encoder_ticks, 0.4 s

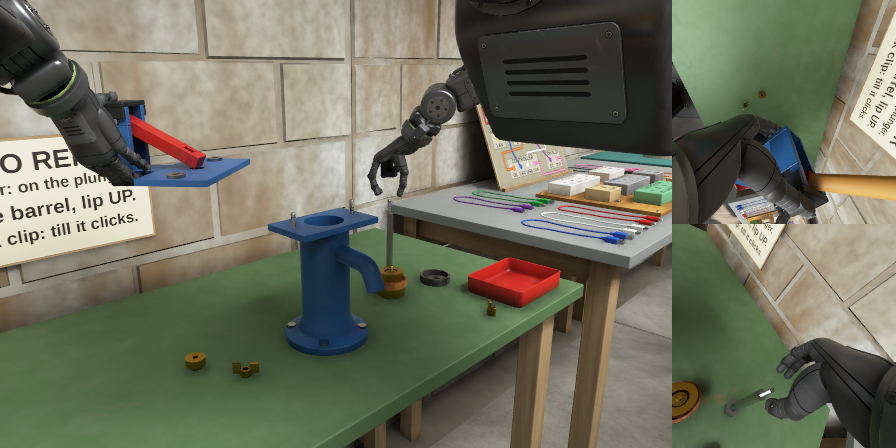R joints 88 41 -115 79 82 -27 18, 626 -197 191, 0 0 -100, 88 48 0, 34, tips 12 16 105, 20 63 106, 5 63 105, -8 34 56, -18 32 50. L joints 99 89 -110 109 119 -37 144, 517 334 349, 75 -66 -7, 12 3 99, 81, tips 13 10 103, 19 -95 102, 4 -94 105, -9 -96 100, -24 -82 89. Torso joints 800. Base. Camera -193 462 414, 81 -52 -27, -55 -84 -2
3046,2516,736,2948,2976,1739,2253,34,12,16,105,20,63,106,5,63,105,-8,34,56,-18,32,50,3176,3056,796,3290,3398,1622,3688,81,13,10,103,19,-95,102,4,-94,105,-9,-96,100,-24,-82,89,800,0,0,2048

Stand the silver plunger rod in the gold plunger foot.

3016,2500,724,2915,2976,1776,2245,34,13,16,105,20,63,106,5,63,105,-8,34,56,-17,32,51,3179,3058,800,3289,3416,1612,3687,77,16,-33,103,16,-48,106,4,-62,105,-10,-74,105,-24,-82,89,799,0,0,2048
